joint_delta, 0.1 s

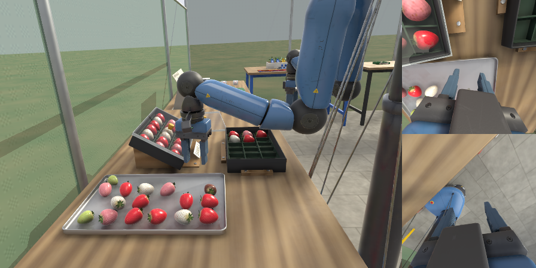R joints 36 -9 123 0 -114 -37, 308 -383 91, 0 0 -100, 1 -100 0, 71. L joints 22 -2 114 1 -112 -97, 388 336 78, 0 -1 -100, -97 -25 0, 45. Torso joints 767. Base. Camera -52 935 421, 54 -77 -34, -83 -55 -5

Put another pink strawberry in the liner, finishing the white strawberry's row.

R500500500500500500500 L577556430495519231500 B500500500
